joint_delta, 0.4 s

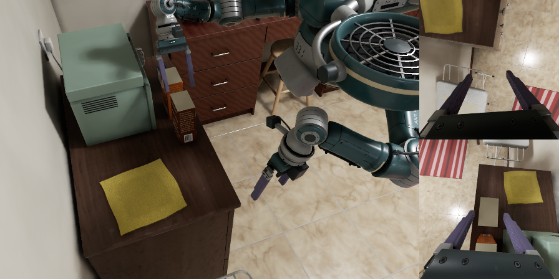R joints 76 22 -38 47 -101 102 -69, 460 -133 204, 1 53 -85, 100 -1 0, 68. L joints 66 64 -50 105 -96 98 -40, 363 278 183, 18 -11 -98, -96 -25 -14, 80. Torso joints 696. Camera 660 656 873, -23 -62 -75, -94 35 1

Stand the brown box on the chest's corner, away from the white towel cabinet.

R417487479525486424487497 L500500500500500499500500
